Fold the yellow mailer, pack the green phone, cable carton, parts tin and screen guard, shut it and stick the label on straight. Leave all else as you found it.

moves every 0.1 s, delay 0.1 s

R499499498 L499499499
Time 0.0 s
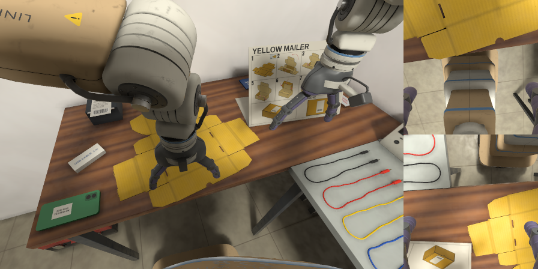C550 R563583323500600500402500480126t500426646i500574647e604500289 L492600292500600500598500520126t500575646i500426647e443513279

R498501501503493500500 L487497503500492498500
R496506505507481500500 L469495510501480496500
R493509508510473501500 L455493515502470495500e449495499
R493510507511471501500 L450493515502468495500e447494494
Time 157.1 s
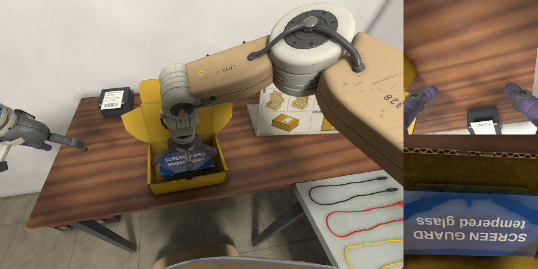C550 R489629323497599512402499480126t500403631i500597632e539534306 L414597311503594533400502504080t500549646i500452647e377518251

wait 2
R502485499t500508506i500494503e500489498 L510499511503510495500t500493500i500506500
R502471499t500514510i500488507e502479497 L519499523505521489500t500487500i500512500
R501464499t500513510i500488508 L520498526508525485500
R504465500499499500500t500511508i500488508 L518497523510524484500t500489500i500512500
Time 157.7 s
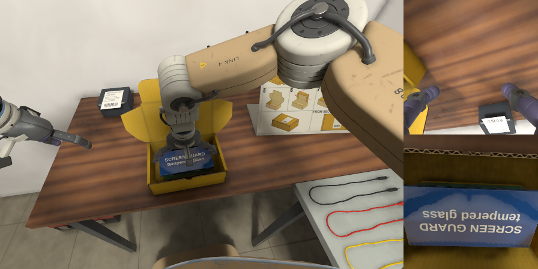C550 R489623323497599512402499480126t500410636i500592635e539529305 L418597316514593534402508518069t500543646i500457647e376521251

R523468506497490502500t500511506i500489507 L516498520512524484500t500498500i500504500
R542472512494479505500t500511504i500488506 L515498517513523484500t500492499i500513498
R556475516493474510500t500509502i500489504 L514499514515523484500t500497499i500504499
R557479514493475514500t500505501i500490503e582491507 L514500512517522485500t500490498i500514497
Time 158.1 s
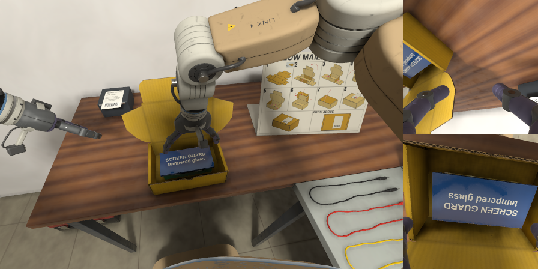C550 R498611326492599508406495466126t500425645i500578644e553520308 L426597325546581537418523552049t500534646i500468647e372529249

R556484514495476519500i500486501e586501500 L514502509519521485500t500501501i500498501
R551490515497479522500t500503500i500487500e580511493 L514504507519519486500t500502501
R549496518500482525500t500507500i500488500 L513506505517516489500
R547500520504485526500t500510500i500488500 L512506503513512492500
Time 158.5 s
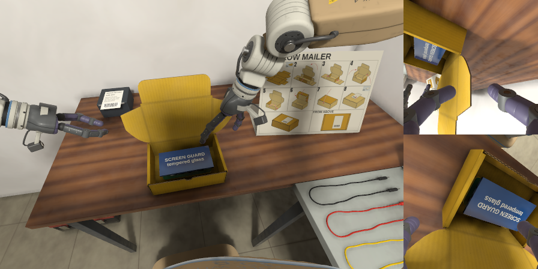C550 R515605331471596496423474441118t500430646i500565647e587520308 L431597329569563536439523576037t500528645i500474646e370539248

R541503521509487525500t500510500i500487500 L509502501508506495500
R534503522514487524500t500508500i500488500
R525500520517488523500t500507500i500488500 L500499499
R517496519520488521500t500507500i500488500 L499499499500500500500
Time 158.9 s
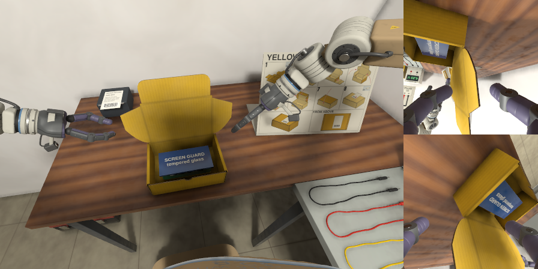C550 R533605341437577494455457422089t500442646i500548646e611531301 L435599330580550534453515587044t500531646i500470647e370544250

R508492517521488519500t500508500i500488500
R501489514522487517500t500509500i500489500
R496489509519489514500t500510500i500495500
R495490505515492510500t500509500i500496500
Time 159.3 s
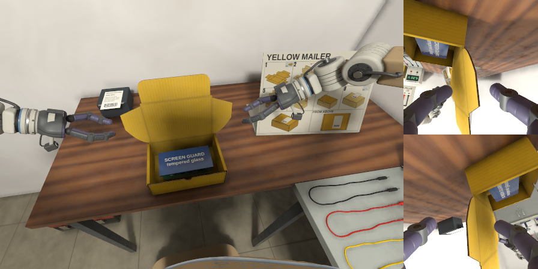C550 R537602349419558500481473406066t500452646i500535647e618539297 L435599331580550534453515587044t500531646i500470647e371544250

R496493502508496506500t500509500
Rt500511500
Rt500504500i500492499
Rt500504500i500499500
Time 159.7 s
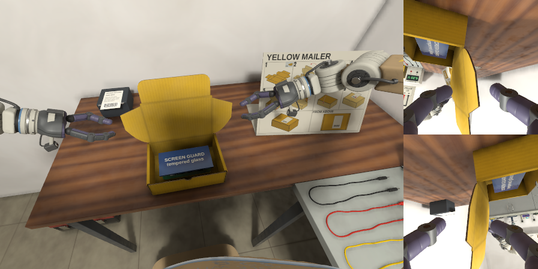C550 R536599351413550501491485402051t500464646i500531647e618541297 L435599331580550534453515587044t500531646i500470647e371544250

Rt500505499i500494499
Rt500503500i500503501
R499499498i500503500 L501499499
L502499499
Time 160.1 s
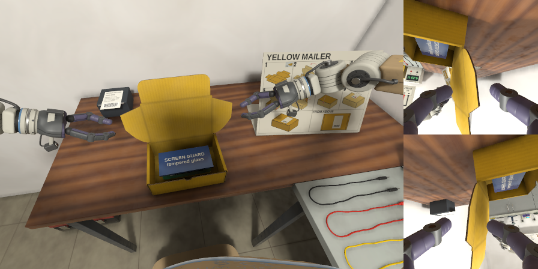C550 R536599351413550501490485402041t500469646i500527646e618541297 L435599331580550534453515587044t500531646i500470647e371544250

L502498499
hold
hold
hold
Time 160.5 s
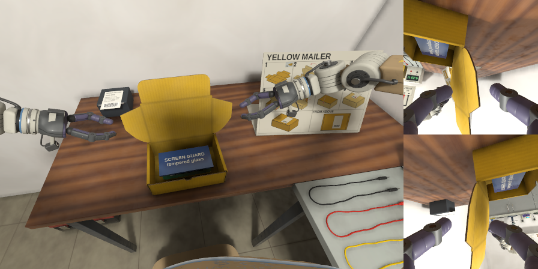C550 R535599351413550501490485402045t500469646i500531646e618541297 L435599331580550534453515587044t500531646i500470647e371544250

R493502496498504500500 L506503502498499499500
R487505494497508500500t500505500i500496500 L512507505496499498500t500495500i500505500
R482509495497506500500 L517510507
R481509499t500505500i500496500e488504511 L518510507499499500500t500495500i500505500
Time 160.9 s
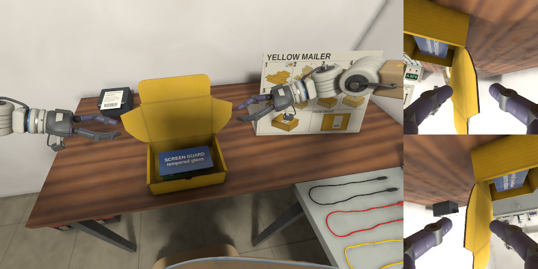C550 R532601350413550505484482403041t500471646i500529646e619542296 L438601333580550533453519586040t500529646i500472647e372545253

R479511500t500505500i500496500 L519511506t500495500i500505500
R480509500t500505500i500496500 L517510506t500495500i500505500
R487505499t500505500i500496500 L511505503t500495500i500505500
Rt500505500i500496500 L505501500t500495500i500505500
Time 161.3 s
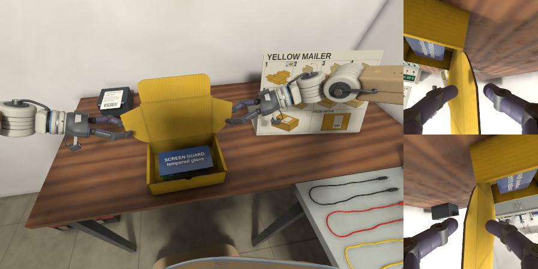C550 R524605350413550505484481403030t500477646i500525646e614544300 L446606336580550533452519586028t500522646i500478647e376548257

R500499498t500505500i500496500 Lt500495500i500505500
Rt500505500i500496500 Lt500495500i500505500
R500499499t500505500i500496500 Lt500495500i500505500
Rt500505500i500496500 Lt500495500i500505500
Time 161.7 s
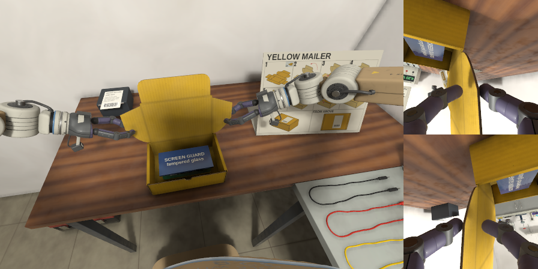C550 R523606350413550505484481403020t500483646i500520646e614545301 L446606336580550534452519586016t500516646i500483647e376549258

Rt500505500i500496500 Lt500495500i500505500
Rt500505500i500496500 Lt500495500i500505500
Rt500505500i500496501 Lt500495500i500505500
Rt500506500i500496501 Lt500495500i500505500
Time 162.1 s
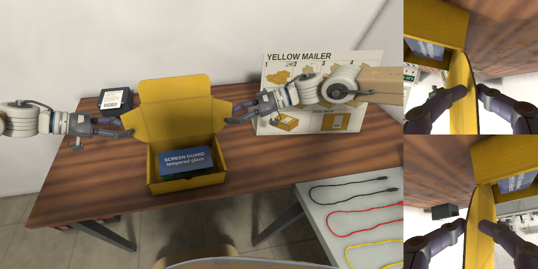C550 R523606350413550505484481403010t500489646i500516646e614545300 L446606336580550534452519586005t500510646i500489647e376549258

Rt500501500i500495500 Lt500495500i500505500
Ri500494500 Lt500497498i500506497
Ri500494499 Lt500491495i500515492
Ri500494500 Lt500485491i500523486
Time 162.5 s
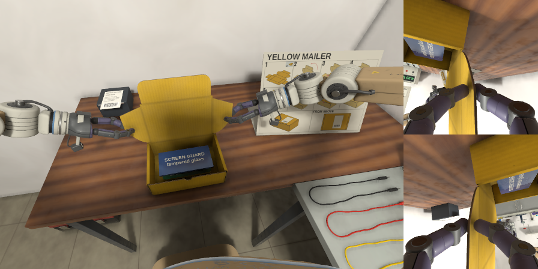C550 R523606350413550505484481403003t500491647i500510647e614545300 L446606336580550534452519586000t500508646i500491647e376549258

Rt500501499i500496499 Lt500484491i500524486
Rt500508497i500491496 Lt500484492
Rt500515493i500483490
R500498498500502500500t500519490i500477486 L500498498500498500500
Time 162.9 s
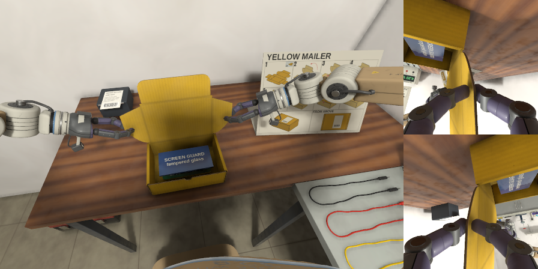C550 R523606350413550505484481403000t500491646i500507647e613545301 L446606336580550534452519586000t500507645i500493646e376549258

R500498494499511500500 L502498494499489499500e492500489
R499496489499520500500t500517491i500477487 L504497489499479499500e485501479
R497495483500524500500 L507495484500474500500
R494495480503523499500 L510495483501474501500
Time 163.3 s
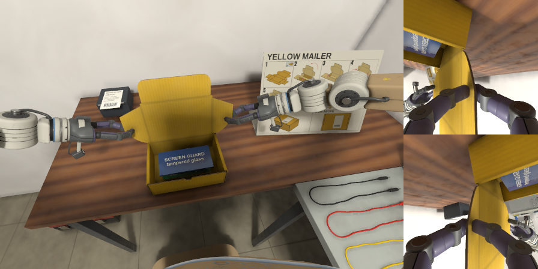C550 R523605347416550521466480408000t500493646i500507646e618545297 L447606333572550548436520574000t500507645i500493646e373548253

R491496478506520499500 L515496482504478502500
R487497476508518499500 L521496480507481504500
R482498476510519499500 L526497481509480505500
R480499477510520500500 L527498484509480504500
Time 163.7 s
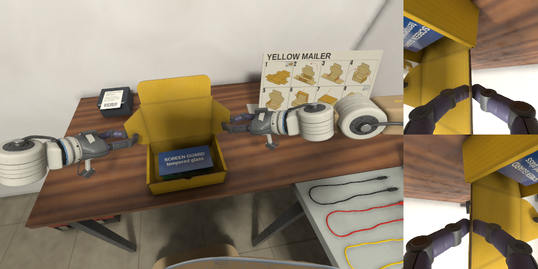C550 R520604340427548548440489421000t500493645i500507646e623548293 L452604327551549571415512552000t500507645i500493645e370551248

R483501482508517501500 L523500489508483502500
R488502487506511501500 L518500493506488501500
R490502490505508501500 L515500495505491501500
R490501491505507501500 L516498496506492501500e534557503
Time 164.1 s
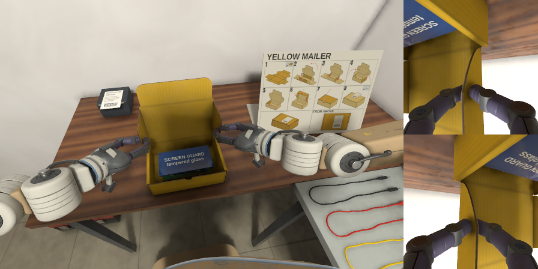C550 R515605334439543567425496434000t500494645i500508647e616560297 L459605324531543584406505532000t500506645i500492646e377564254

R493506489505505501500t500515493i500475486e480551490 L512505493505493501500e540564496
R497512485506501501500e487547482 L507514487505497502500e533553488
R501518483507498501500 L505518484508501502500e520537483
R502522485508497503500 L503522485509503501500t500488494i500525486e506521481
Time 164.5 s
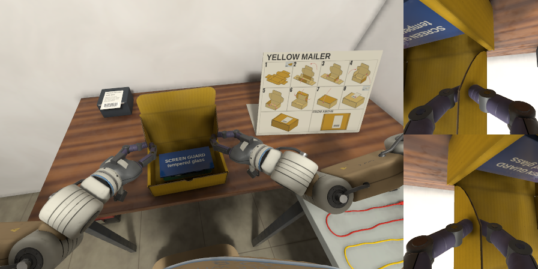C550 R514608330442538572421498438000t500495644i500509647e609578293 L463608320525539589404502526000t500505644i500491647e389586253

R503524488507496504500t500513494i500474484 L502525487509504499500e498512482
R502526490506496503500 L502527489507504499500
R501524493504497503500 L502522492505503499500t500493497i500516492
R499519495 L502512494t500499500i500503499
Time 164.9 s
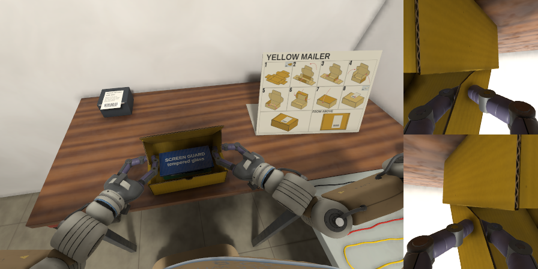C550 R515618326438529573424500435000t500496644i500509647e611585287 L463617316529529591405500530000t500504643i500491647e389592246

R499514497501498500500 L502503496t500502500i500498500
L502496497t500504500i500497499
R498505498500499499500t500511495i500472483 L502494493501501500500t500508500i500492499
L503494483t500523501i500480499
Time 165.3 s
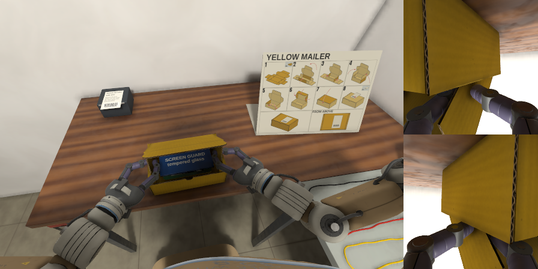C550 R515621326436526572425500434000t500496644i500510647e611587285 L464619314530528591405500531004t500509644i500488647e389593244

L502495475t500534500i500475500e503513479
R499505498 L496495473t500525500e498512471
L488495476t500510500i500489500e491505468
L480496481t500499501e482495472
